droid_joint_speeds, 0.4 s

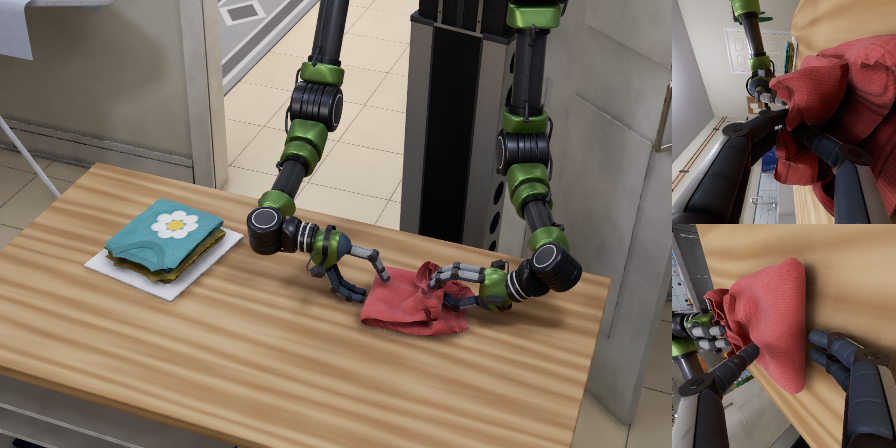R joints -14 26 52 88 -93 78, 529 113 41, -22 72 -66, 20 -63 -75, 54, tips 0 -36 145, 12 35 146, -12 36 147. L joints 34 3 86 47 -100 -103, 486 235 68, 31 -95 -3, 3 4 -100, 0, tips 0 15 142, 12 0 146, -12 0 145. Torso joints 640. Base. Camera 1894 840 1293, -70 -41 -58, -52 86 1

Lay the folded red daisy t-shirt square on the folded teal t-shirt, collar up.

[-0.09, -0.01, 0.02, 0.02, 0.09, 0.01, 0.56, 0.000, 0.000, 0.000, 0.000, 0.000, 0.000, 0.000, 0.000, 0.000, 0.00, 0.00, 0.00, 0.00, 0.00, 0.00, 1.00, 0.000, 0.000, 0.000, 0.000, 0.000, 0.000, 0.000, 0.000, 0.000, 0.000, 0.000, 0.000, 0.000]
